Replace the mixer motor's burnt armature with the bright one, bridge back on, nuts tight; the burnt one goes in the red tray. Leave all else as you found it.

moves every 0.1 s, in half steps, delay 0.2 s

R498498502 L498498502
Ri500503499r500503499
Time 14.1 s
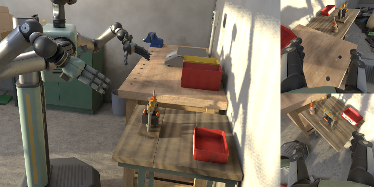C521 R459593505566566536561481423126t500425645i523574647m500574647r477574647e352587500 L499606661544548424410525464126t500576645i523426647m500426647r477426647e419609757

Ri500511495r500511495
Ri500517491r500517491
Ri500521487r500521487
Ri500516489r500516489
Ri500511492r500511492
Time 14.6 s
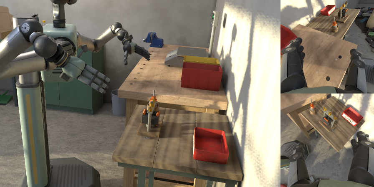C521 R459593505566566536561481423126t500425645i523589639m500574647r477589639e352587500 L499606661544548424410525464126t500576645i523426647m500426647r477426647e419609757

Ri500507495r500507495
Ri500505496r500505496
hold
B500500505
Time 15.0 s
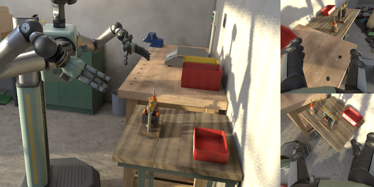C521 R459593505566566536561481423126t500424645i523602629m500574647r477602629e352587500 L499606661544548424410525464126t500576645i523426647m500426647r477426647e419609757

Ri500502498r500502498 B500500518
B500500535
B500500550
B500500560
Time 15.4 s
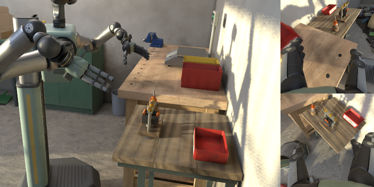C521 R465593510564566540565481427126t500424645i523600631m500574647r477600631e359587498 L497606667548548426412525459126t500576645i523426647m500426647r477426647e411609758

B500500565
Ri500503497r500503497 B500500563
B500500559
B500500547
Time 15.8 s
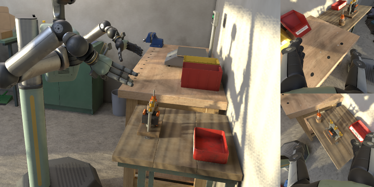C521 R484593527555566551578481440126t500424645i523601631m500574647r477601631e382587496 L486606688561548437421525443126t500576645i523426647m500426647r477426647e385609762

B500500534
B500500516
hold
hold
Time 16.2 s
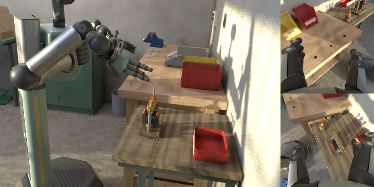C521 R493593539550566557584481449126t500424645i523601631m500574647r477601631e395587497 L478606699567548443428525435126t500576645i523426647m500426647r477426647e370609761

R501502496489490494500t500503500i500502498m500498500r500502498 B500500500
R505502497478478487500t500506500m500494500e500466498
R507502497477474485500t500509500m500491500e494454501
R507504495477474485500t500510500m500490500
